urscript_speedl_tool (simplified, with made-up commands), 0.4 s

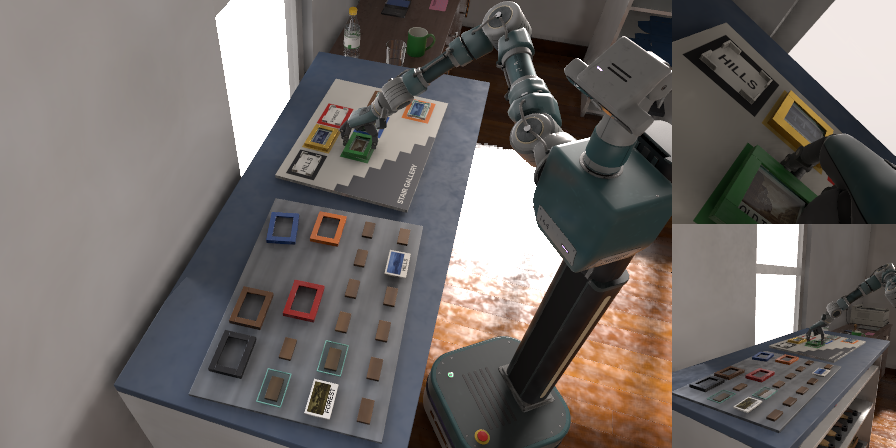R 88 1109 1303, 6 100 5, -95 4 31, 72, tips 15 7 124, 23 95 127, 7 92 125, -10 43 56, -22 42 51. Base. Camera 1144, 1 75 66, 100 -1 0

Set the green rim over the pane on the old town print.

speedl(in_tool([0.002, -0.001, 0.007, -0.08, 0.01, 0.01]), a=5)
rq_move(106)
set_thumb([0.000, 0.000, 0.000])
set_index([0.000, 0.000, 0.000])
set_middle([0.000, 0.000, 0.000])
set_ring([0.000, 0.000, 0.000])
set_little([0.000, 0.000, 0.000])
set_base([0.000, 0.000, 0.000])
